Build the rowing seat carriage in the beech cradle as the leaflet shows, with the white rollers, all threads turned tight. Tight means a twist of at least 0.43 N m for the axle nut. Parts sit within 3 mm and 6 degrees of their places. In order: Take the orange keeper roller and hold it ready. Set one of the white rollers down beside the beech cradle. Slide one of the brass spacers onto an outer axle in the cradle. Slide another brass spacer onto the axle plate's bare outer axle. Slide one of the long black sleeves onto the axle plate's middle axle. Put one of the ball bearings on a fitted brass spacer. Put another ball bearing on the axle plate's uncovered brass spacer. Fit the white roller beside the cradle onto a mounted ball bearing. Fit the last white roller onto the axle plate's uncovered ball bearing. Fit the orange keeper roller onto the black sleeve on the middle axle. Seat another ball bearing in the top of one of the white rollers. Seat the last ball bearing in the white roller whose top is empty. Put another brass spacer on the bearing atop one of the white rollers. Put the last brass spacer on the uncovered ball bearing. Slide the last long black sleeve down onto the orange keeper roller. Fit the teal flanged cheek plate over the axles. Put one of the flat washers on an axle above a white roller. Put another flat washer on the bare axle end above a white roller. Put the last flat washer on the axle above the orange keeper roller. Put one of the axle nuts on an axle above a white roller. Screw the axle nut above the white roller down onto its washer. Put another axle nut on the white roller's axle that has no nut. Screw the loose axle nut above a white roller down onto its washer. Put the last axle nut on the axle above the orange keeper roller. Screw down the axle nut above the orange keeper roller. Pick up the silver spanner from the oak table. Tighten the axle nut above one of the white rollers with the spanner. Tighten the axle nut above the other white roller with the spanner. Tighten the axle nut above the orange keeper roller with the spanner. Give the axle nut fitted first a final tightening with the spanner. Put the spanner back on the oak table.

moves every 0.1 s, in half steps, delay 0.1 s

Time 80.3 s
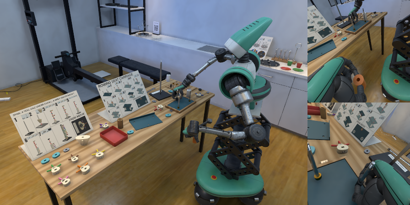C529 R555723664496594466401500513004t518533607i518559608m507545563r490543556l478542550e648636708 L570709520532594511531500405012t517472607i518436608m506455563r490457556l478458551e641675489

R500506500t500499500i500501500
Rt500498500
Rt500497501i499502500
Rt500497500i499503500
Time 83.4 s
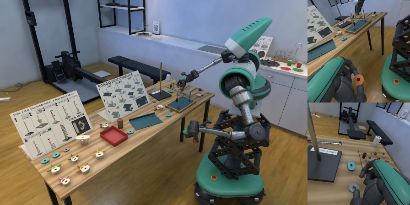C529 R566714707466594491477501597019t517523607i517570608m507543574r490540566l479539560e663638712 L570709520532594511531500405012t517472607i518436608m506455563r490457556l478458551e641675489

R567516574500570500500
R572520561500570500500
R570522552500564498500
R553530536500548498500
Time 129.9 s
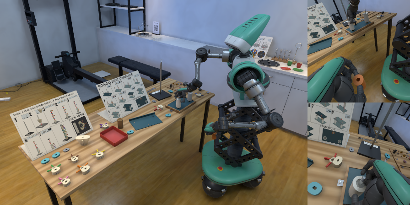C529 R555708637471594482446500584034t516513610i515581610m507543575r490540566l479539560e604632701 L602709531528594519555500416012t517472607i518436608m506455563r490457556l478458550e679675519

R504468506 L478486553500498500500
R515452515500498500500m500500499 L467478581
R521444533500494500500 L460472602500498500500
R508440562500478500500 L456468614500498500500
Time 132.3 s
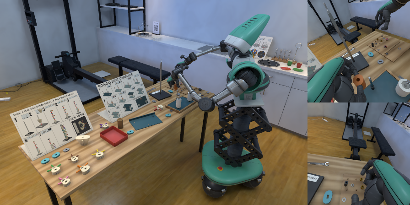C529 R560687734470594484453500588034t516513610i515580610m506544574r490540566l479539560e666624747 L548685660529594518554499416012t517472607i518436608m506455563r490457556l478458550e592673568

L494502512
hold
hold
L512502508e500498492
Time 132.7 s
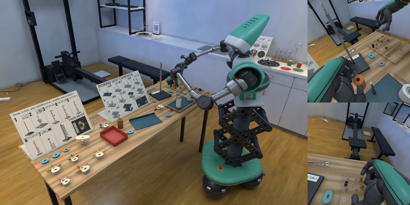C529 R560687734470594484453500588034t516513610i515580610m506544574r490540566l479539560e666625747 L548685661529594518554500416012t517472607i518436608m506455563r490457556l478458550e591672569

L525506515e496494488
L529508517e500498490
L527508515502500500500t501493497
L516512509
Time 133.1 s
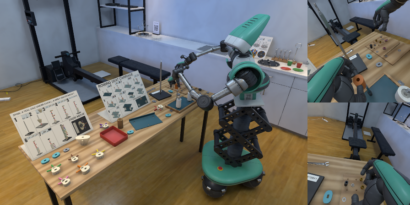C529 R560687734470594484453500588034t516513610i515580610m506544574r490540566l479539560e666625747 L552687664528594518554500416012t517472607i518436608m506455563r490457556l478458550e591672567

L508514504
L502514500
L500512500
hold
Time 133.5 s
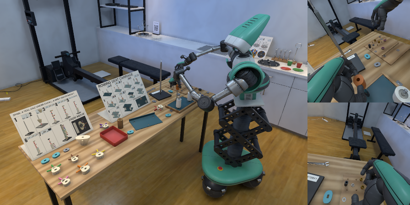C529 R560687734470594484453500588034t516513610i515580610m506544574r490540566l479539560e666624747 L553690665529594519554500416012t517472607i518436608m506455563r490457556l478458550e592674567

hold
L502498500
hold
L500502500
L500520500
L500540500
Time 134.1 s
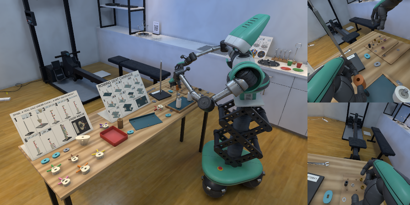C529 R560687734470594484453500588034t516513610i515580610m506544574r490540566l479539560e666624747 L553690665529594519554500416012t517472607i518436608m506455563r490457556l478458550e593674567

L502558498
L502564498
L500562500
L500554500
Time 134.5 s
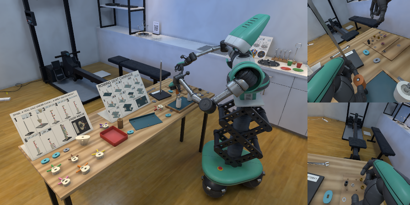C529 R560687734470594484453500588034t516513610i515580610m506544574r490540566l479539560e666624747 L554702665529594519554500416012t517472607i518436608m506455563r490457556l478458550e596678566

L500542500
L502530500t500495498i501507497
L500514500t500498499i500503499
Lt500501500i500499500
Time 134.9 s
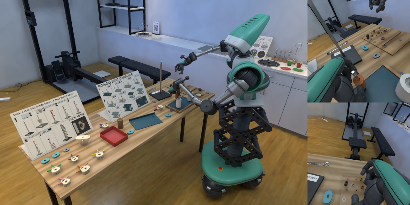C529 R560687734470594484453500588034t516513610i515580610m506544574r490540566l479539560e666624747 L554710665529594519554500416012t517472607i518436608m506455563r490457556l478458550e598680566

L500498500t500502500
Lt500503500i500498500
Lt500503500i500498499
Lt499505500i499493499m500501502r500501501l500501501
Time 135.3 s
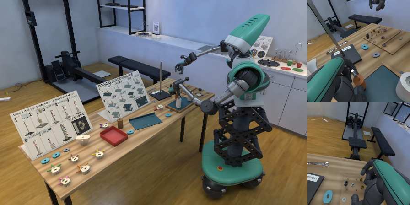C529 R560687734470594484453500588034t516513610i515580610m506544574r490540566l479539560e666624747 L554711665529594519554500416015t517475607i517434609m506455563r490457556l478458550e598680566

Lt499506499i499491499m500501505r500500503l501503503
Li499493500m500500506r500502506l500501504
Lm500500506r500501504l501501503
Lm500500506r501503504l501500505
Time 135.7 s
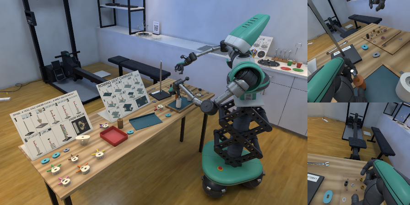C529 R560687734470594484453500588034t516513610i515580610m506544574r490540566l479539560e666624747 L554711665529594519554500416025t516481606i516425608m506456568r490458560l478460554e598680566

Lm500501505r500502503
Lr500501503l501500504
Lr500500502
Lm500500501
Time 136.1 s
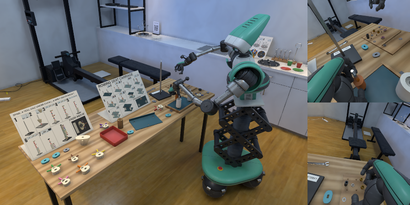C529 R560687734470594484453500588034t516513610i515580610m506544574r490540566l479539560e666624747 L554711665529594519554500416025t516481606i516425608m506456574r490460565l479461559e598680566

Lr500499502l500500501
hold
L500496500
L498482498
L494464496t500498500i500503499
L479448485t500499500i500502499
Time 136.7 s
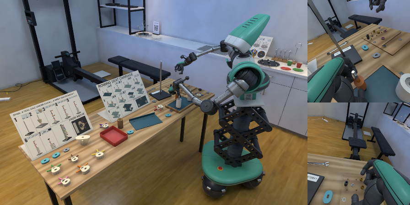C529 R560687734470594484453500588034t516513610i515580610m506544574r490540566l479539560e666624747 L553708665529594519554500416025t516481606i516425608m506456574r490459566l479461560e597679566

L465440469t500497500i501504499m500500498r500500498l500500499
L452432444t500497500i500502500m501500500r500501500l501500500
L447428422t500499500i500502500m500500499r500500499
L445424408m500500501r500500501
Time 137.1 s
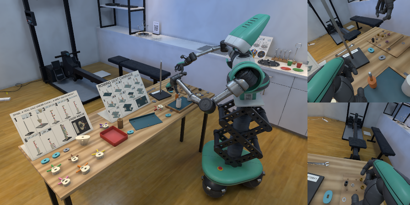C529 R560687734470594484453500588034t516513610i515580610m506544574r490540566l479539560e666624747 L544694654528594519554501416020t516478606i517429607m507456574r490460566l479461560e592674561

L445424406t501500500i500501500
L447426408t501496499i501504499m500500499r500500499l500500499
L449430412t500499500i500501500m500500501r499500500l499500500
L457442427i500499501r499500500
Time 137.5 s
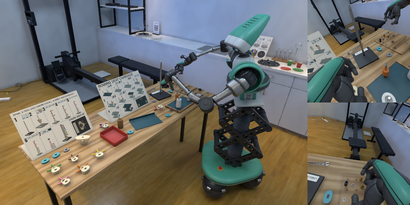C529 R560687734470594484453500588034t516513610i515580610m506544574r490540566l479539560e666624747 L535680638528594519554501416018t517477606i517431607m506456573r490460566l479461559e589668555

L468456447t500501501m500500501r500500501
L485476473
Ll501500500
L500500500
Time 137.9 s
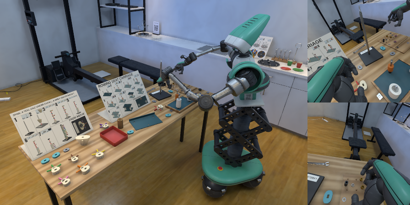C529 R560687734470594484453500588034t516513610i515580610m506544574r490540566l479539560e666624747 L529673628529594519554501416019t517477607i517430608m506456575r490460566l478461560e587663551

hold
hold
B500500495
B500500487
B500500477
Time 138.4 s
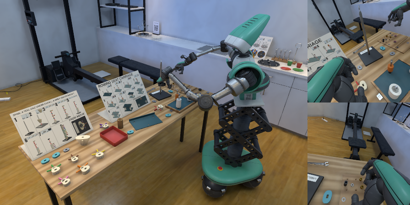C529 R562687736470594485454500589034t516513610i515580610m506544574r490540566l479539560e668624748 L529673630529594518553500415019t517477607i517430608m506456575r490460566l479461560e586663552

B500500467
B501500458
B501500449
B501500441
